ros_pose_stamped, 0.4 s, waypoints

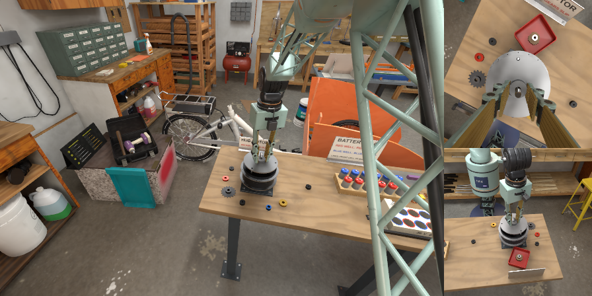R 759 325 169, 0 0 -100, 52 -86 0, 36. Base. Camera 61 241 732, 74 29 -60, 36 -93 0
pose: {position: {x: 0.7595, y: 0.3250, z: 0.1693}, orientation: {x: 0.963, y: 0.269, z: -0.002, w: 0.001}}
gripper: {position: 0.0362}
base: {forward: 0.0000, left: 0.0000, turn_left: 0.000}

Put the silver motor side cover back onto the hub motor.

pose: {position: {x: 0.7594, y: 0.3249, z: 0.1604}, orientation: {x: 0.963, y: 0.269, z: 0.000, w: 0.000}}
gripper: {position: 0.0000}
base: {forward: 0.0001, left: -0.0006, turn_left: 0.000}
